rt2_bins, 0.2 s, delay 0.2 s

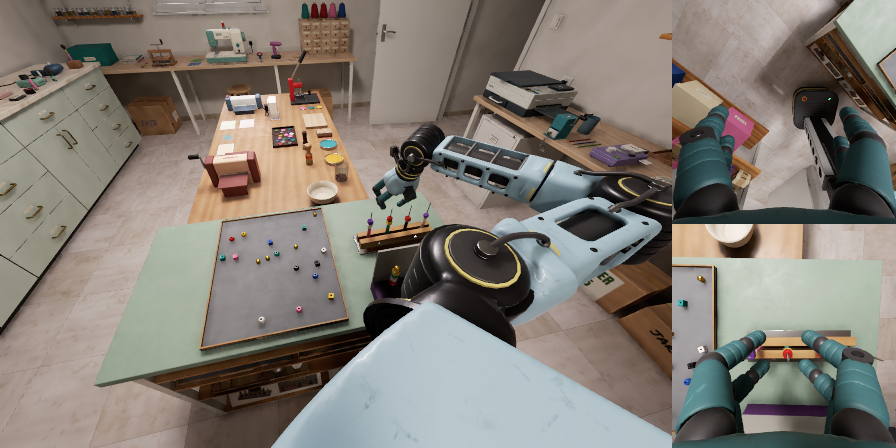R 281 -588 174, 28 -24 -93, -65 -76 0, 36, tips 19 -26 131, 19 26 131, -19 25 131, -19 -25 131. L 402 318 359, 0 0 -100, 0 -100 0, 112, tips 19 66 131, 19 -66 131, -19 -66 131, -19 66 131. Base. Head -54 46. Camera 98 -66 619, 40 -57 -72, -81 -58 0

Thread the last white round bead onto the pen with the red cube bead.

0 144 167 116 129 130 128 175 128 129 128 128 127 128 128 128 128 128 128 128 128 128 128 128 128 128 0 128 128 128 128 128 128 128 128 128 128 128 128 128 128 128 128 128
